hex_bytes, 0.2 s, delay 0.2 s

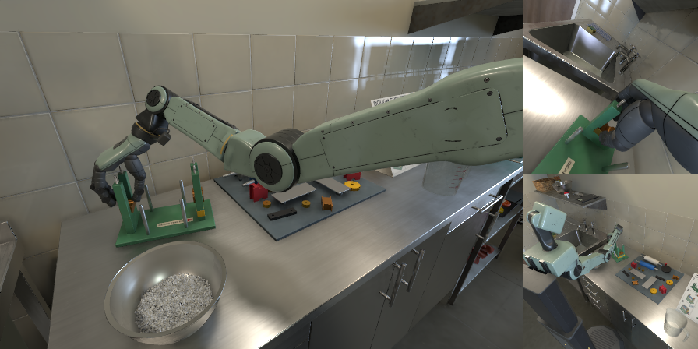R -360 338 557, -7 100 -3, -93 -8 -37, 36, tips 20 29 149, 27 84 150, 5 83 150, -16 84 145. Base. Camera 448, -1 45 89, 100 2 0

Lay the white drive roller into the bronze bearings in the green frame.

8018166C5800800800B0D800800800800800800800800800800800800800800800
